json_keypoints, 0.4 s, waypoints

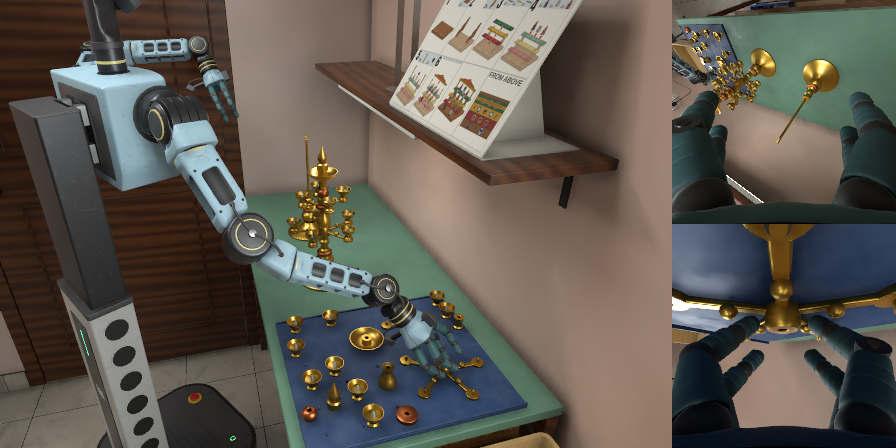R 359 -741 40, 31 -67 -68, 91 41 1, 42, tips 19 -29 131, 19 29 131, -19 28 131, -19 -28 131. L 460 199 421, -2 -59 -81, 56 66 -50, 112, tips 19 66 131, 19 -66 131, -19 -66 131, -19 66 131. Base. Camera -369 -1130 782, 63 63 -45, 71 -71 -1
{"right": {"points": [322.7, -660.5, 120.9, 331.0, -753.5, 39.4, 387.9, -727.9, 39.8], "thumb": [18.5, -29.1, 131.0], "index": [18.6, 29.4, 131.1], "middle": [-18.6, 28.2, 130.6], "ring": [-18.6, -28.3, 130.6]}, "left": {"points": [461.8, 270.1, 517.5, 496.8, 243.1, 387.9, 423.2, 155.6, 453.3], "thumb": [18.6, 66.1, 131.0], "index": [18.6, -66.1, 131.0], "middle": [-18.6, -66.1, 131.0], "ring": [-18.6, 66.1, 131.0]}, "base": [0.0, 0.0, 0.000]}

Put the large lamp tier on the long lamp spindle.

{"right": {"points": [321.0, -661.4, 119.0, 345.1, -747.6, 37.6, 373.9, -733.8, 37.7], "thumb": [18.5, -16.8, 131.0], "index": [18.6, 15.5, 129.8], "middle": [-18.6, 15.7, 129.7], "ring": [-18.6, -16.0, 129.6]}, "left": {"points": [461.9, 270.5, 517.3, 496.9, 243.3, 387.8, 423.3, 155.9, 453.2]}, "base": [0.1, 0.7, 0.001]}
